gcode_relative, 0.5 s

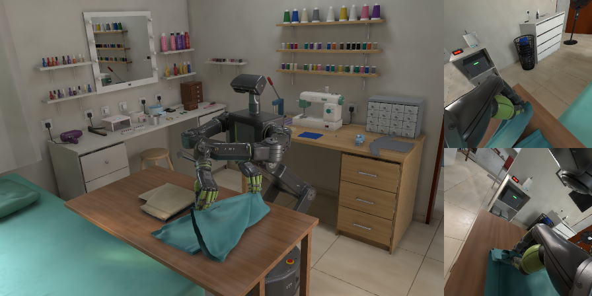R 268 285 892, 4 28 -96, 10 95 28, 2, tips 14 30 124, 21 46 124, 2 48 126, -13 48 122, -27 49 109. L 666 393 999, 41 3 -91, -10 -99 -8, 0, tips 12 -38 126, 19 -51 126, 4 -51 125, -13 -47 122, -28 -49 110. Base. Camera 1270 1388 1644, -56 -76 -34, -79 60 -5

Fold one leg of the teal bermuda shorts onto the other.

T1 G91 G1 X5.7 Y-24.6 Z-18.2 A0.0 B-0.1 C0.5 S0.0
T2 G91 G1 X8.1 Y-32.2 Z-21.4 A1.0 B-0.9 C0.2 S0.0
